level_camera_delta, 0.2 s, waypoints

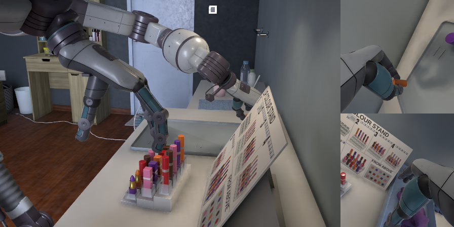R -88 210 550, 0 100 0, 97 0 -23, 119, tips 21 -14 152, 30 130 154, 6 130 155. L 285 375 1170, 17 82 55, -96 1 29, 3, tips 21 -40 153, 24 -74 155, 9 -54 85. Base. Camera 462, 0 30 96, 100 0 0

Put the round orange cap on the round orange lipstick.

R500499500500500500500t500500500i500500500 L471457470497507498497t502482494i503518494m500500496 B500500500
